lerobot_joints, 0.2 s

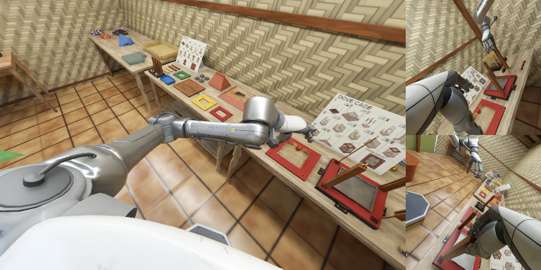R joints 86 106 -102 79 147 -71 -86, 454 -669 340, -2 -3 -100, 48 87 -3, 19, tips 15 33 136, 26 68 136, 6 68 137, -11 81 132. L joints 57 19 -61 119 33 -62 37, 515 -199 327, 14 -31 -94, -40 85 -34, 104, tips 9 10 133, 25 -112 135, 6 -113 135, -11 -113 131. Torso joints 820. Base. Camera 128 20 734, 61 20 -77, 31 -95 0
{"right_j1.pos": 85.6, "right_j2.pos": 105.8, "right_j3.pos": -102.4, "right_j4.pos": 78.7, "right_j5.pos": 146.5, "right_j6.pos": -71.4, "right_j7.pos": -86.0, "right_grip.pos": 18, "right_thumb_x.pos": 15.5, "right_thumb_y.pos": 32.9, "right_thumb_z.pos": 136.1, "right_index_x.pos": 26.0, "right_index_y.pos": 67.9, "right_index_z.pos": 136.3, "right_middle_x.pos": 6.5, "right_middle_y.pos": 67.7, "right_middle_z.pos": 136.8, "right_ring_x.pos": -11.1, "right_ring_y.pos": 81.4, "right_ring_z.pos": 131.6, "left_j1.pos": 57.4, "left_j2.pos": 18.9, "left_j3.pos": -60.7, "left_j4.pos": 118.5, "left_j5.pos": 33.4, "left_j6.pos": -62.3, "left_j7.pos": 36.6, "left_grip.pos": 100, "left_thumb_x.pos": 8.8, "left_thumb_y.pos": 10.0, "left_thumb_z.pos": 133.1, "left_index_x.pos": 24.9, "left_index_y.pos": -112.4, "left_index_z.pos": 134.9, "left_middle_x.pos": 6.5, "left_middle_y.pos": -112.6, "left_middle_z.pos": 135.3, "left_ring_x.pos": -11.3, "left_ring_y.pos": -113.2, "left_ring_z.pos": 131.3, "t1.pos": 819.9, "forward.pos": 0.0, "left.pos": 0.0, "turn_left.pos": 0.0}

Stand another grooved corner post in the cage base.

{"right_j1.pos": 87.0, "right_j2.pos": 103.3, "right_j3.pos": -110.9, "right_j4.pos": 77.7, "right_j5.pos": 150.7, "right_j6.pos": -66.4, "right_j7.pos": -91.5, "right_grip.pos": 4, "right_thumb_x.pos": 19.6, "right_thumb_y.pos": 55.3, "right_thumb_z.pos": 129.8, "right_index_x.pos": 24.0, "right_index_y.pos": 57.8, "right_index_z.pos": 133.5, "right_middle_x.pos": 6.4, "right_middle_y.pos": 57.1, "right_middle_z.pos": 132.7, "right_ring_x.pos": -11.1, "right_ring_y.pos": 81.2, "right_ring_z.pos": 131.6, "left_j1.pos": 57.5, "left_j2.pos": 19.0, "left_j3.pos": -60.7, "left_j4.pos": 118.6, "left_j5.pos": 33.6, "left_j6.pos": -62.4, "left_j7.pos": 36.6, "left_grip.pos": 100, "left_thumb_x.pos": 8.8, "left_thumb_y.pos": 9.9, "left_thumb_z.pos": 133.1, "left_index_x.pos": 24.9, "left_index_y.pos": -112.5, "left_index_z.pos": 134.8, "left_middle_x.pos": 6.5, "left_middle_y.pos": -112.5, "left_middle_z.pos": 135.3, "left_ring_x.pos": -11.3, "left_ring_y.pos": -113.2, "left_ring_z.pos": 131.3, "t1.pos": 818.5, "forward.pos": 0.0, "left.pos": 0.0, "turn_left.pos": 0.0}
